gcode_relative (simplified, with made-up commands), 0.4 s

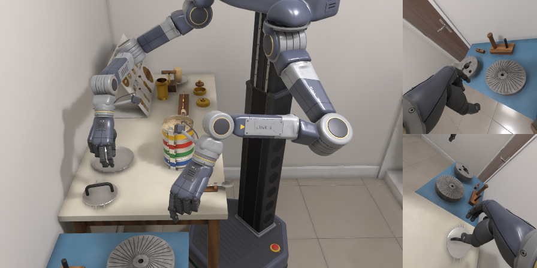R 565 -41 166, 0 2 -100, 63 78 1, 38, tips 15 19 124, 24 72 126, 6 72 125, -10 40 66, -21 39 59. L 524 318 202, 0 -1 -100, -97 -26 0, 40, tips 15 -9 125, 15 -84 125, 7 -43 74, -10 -40 66, -21 -39 59. Base. Camera 894 872 883, -50 -66 -56, -79 61 -1

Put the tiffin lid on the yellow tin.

T1 G91 G1 X30.3 Y-48.2 Z-38.0 A-0.4 B0.2 C10.3 S32.2
T1 M100 (thumb) 0.0 2.8 0.1
T1 M100 (index) -0.1 -1.7 -0.1
T1 M100 (middle) 0.0 -1.3 -0.1
T1 M100 (ring) 0.0 -0.1 0.9
T1 M100 (little) -0.2 -1.0 0.2
